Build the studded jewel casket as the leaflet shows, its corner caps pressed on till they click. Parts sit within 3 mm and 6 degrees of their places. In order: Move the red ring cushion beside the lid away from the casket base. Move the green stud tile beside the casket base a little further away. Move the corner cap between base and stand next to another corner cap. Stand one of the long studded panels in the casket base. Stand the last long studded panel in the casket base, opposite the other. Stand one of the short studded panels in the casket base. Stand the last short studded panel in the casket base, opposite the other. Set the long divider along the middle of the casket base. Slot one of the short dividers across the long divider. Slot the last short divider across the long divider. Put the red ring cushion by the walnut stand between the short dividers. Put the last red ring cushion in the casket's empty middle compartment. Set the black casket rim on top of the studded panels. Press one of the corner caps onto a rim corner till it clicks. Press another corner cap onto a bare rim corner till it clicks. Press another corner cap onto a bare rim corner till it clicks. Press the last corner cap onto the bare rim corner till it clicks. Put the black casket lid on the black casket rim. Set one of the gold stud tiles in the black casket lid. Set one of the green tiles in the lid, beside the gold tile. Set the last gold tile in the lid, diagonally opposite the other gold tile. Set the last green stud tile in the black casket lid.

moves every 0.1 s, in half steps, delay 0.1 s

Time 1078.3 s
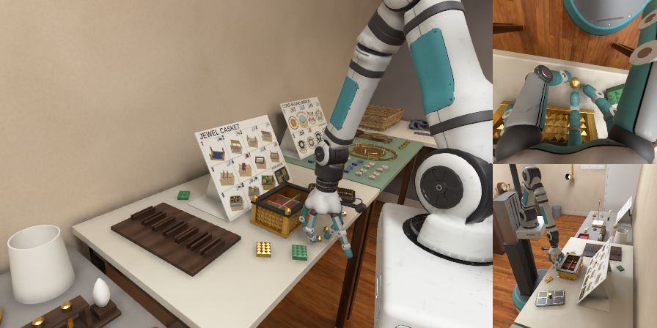C520 R556627440500600500401500487030t500477646i612463629m513519647r486518646l387463629e572471402

hold
hold
Rt500503500m498497500r502498500
Rt500504500m497495500r503496500
Rt500504500
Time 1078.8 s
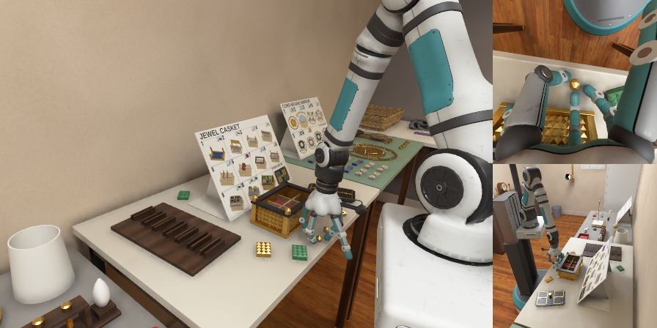C520 R556627440500600500401500487027t500478646i612463629m512518647r487518647l387463629e572471402

Rt500504500m497495499r503496500
Rt500504501m497495500r503496500
Rt500504500m497496500r503496500
Rt500503500m498498500r503496500
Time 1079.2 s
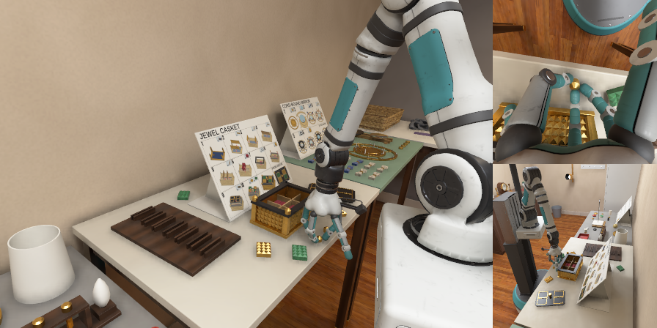C520 R556627440500600500401500487016t500483647i612463629m509512647r491513647l387463629e572471402

Rt500501499r501499499
Rt500509495i498501502m495493495r504494495l502501502
Rt500516491i496502504m491487491r508489492l504501504
Rt500518489i494502505m490486490r509487491l506502505
